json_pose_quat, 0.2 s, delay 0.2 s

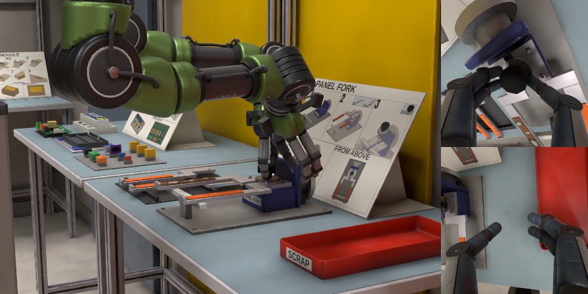R 483 -100 150, 45 13 -88, -3 -99 -17, 40, tips 0 -29 145, 12 28 147, -12 28 147. L 566 135 98, 16 19 -97, -65 -72 -24, 35, tips 0 27 144, 12 -25 146, -12 -25 146. Base. Camera -311 -1164 439, 49 85 -18, 86 -50 -1
{"right": {"position": [0.483, -0.100, 0.150], "rotation": [0.077, -0.970, 0.035, -0.228], "gripper": 0.040, "thumb": [0.000, -0.029, 0.145], "index": [0.012, 0.028, 0.147], "middle": [-0.012, 0.028, 0.147]}, "left": {"position": [0.566, 0.135, 0.098], "rotation": [0.116, -0.926, 0.357, -0.039], "gripper": 0.035, "thumb": [0.000, 0.027, 0.144], "index": [0.012, -0.025, 0.146], "middle": [-0.012, -0.025, 0.146]}, "base": [0.000, 0.000, 0.000]}

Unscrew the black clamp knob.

{"right": {"index": [0.012, 0.028, 0.146], "middle": [-0.012, 0.028, 0.146]}, "left": {"position": [0.569, 0.135, 0.099], "rotation": [0.122, -0.982, -0.142, 0.019], "gripper": 0.020, "thumb": [0.000, -0.001, 0.133], "index": [0.012, -0.003, 0.138], "middle": [-0.012, -0.005, 0.139]}}
